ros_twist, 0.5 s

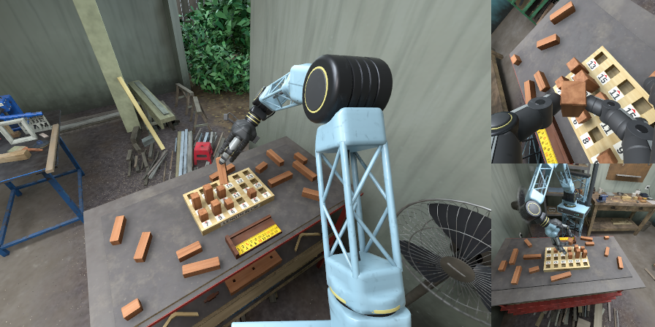R 710 276 263, -36 60 -71, 87 -6 -49, 25, tips 0 -25 175, 30 96 176, 0 23 177, -30 94 176. Base. Camera 24 202 823, 76 -1 -65, -2 -100 0

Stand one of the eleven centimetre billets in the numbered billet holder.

twist: {linear: {x: 0.108, y: 0.069, z: -0.159}, angular: {x: 0.49, y: -0.81, z: 0.95}}
gripper: {position: 0.010}
thumb: {thumb_x: 0.000, thumb_y: 0.000, thumb_z: 0.000}
index: {index_x: 0.000, index_y: 0.000, index_z: 0.000}
middle: {middle_x: 0.000, middle_y: 0.000, middle_z: 0.000}
ring: {ring_x: 0.000, ring_y: 0.000, ring_z: 0.000}
cmd_vel: {linear: {x: 0.000, y: 0.000}, angular: {z: 0.000}}
